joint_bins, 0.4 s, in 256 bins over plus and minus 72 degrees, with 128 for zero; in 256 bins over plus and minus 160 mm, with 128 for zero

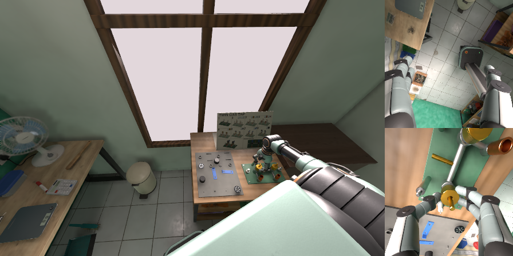R joints -13 54 71 58 -72 163, 298 -603 85, -10 1 -99, -99 -1 10, 25, tips 0 -22 145, 12 20 146, -12 22 146. L joints 25 82 114 -87 115 -63, 388 452 521, 1 -1 -100, 0 -100 1, 126, tips 0 75 145, 12 -74 147, -12 -74 147. Torso joints 899. Base. Head -26 46. Camera 124 -36 862, 63 -30 -72, -43 -90 0

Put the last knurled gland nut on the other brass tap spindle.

125 129 133 125 130 100 67 128 119 130 128 135 129 128 137 130 128 129 128 129 127 128 255 128 128 128 128 128 128 128 128 128 128 128 128 128 128 128
